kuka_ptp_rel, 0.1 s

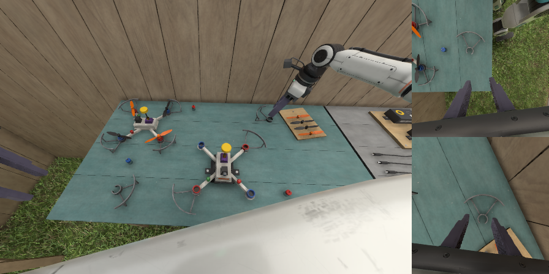R joints 82 65 -88 76 96 -73 -32, 538 -438 75, 17 16 -97, 66 -75 -1, 55. L joints 88 81 -71 126 100 -104 -52, 331 350 200, 0 0 -100, -99 14 0, 45. Torso joints 355. Base. Camera 142 -17 515, 58 -14 -80, -23 -97 0

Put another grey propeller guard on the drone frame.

R: PTP_REL {A1 -0.93, A2 -0.39, A3 0.09, A4 -1.10, A5 0.21, A6 0.86, A7 -2.49}
